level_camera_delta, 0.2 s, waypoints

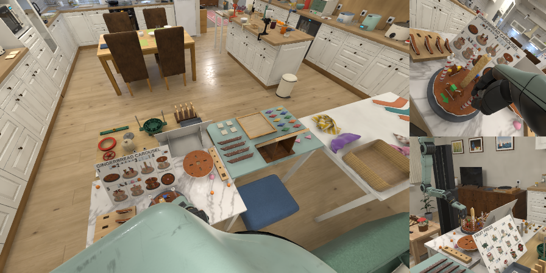R -135 909 228, -5 100 3, -65 -5 76, 0, tips 19 45 148, 31 69 150, 8 60 149, -14 52 67. Base. Head 54 50. Camera 1038, 0 77 64, 100 0 0

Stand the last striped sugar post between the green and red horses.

R500502500500500500502t500499500i500500500m500501500r500500500 B500500500
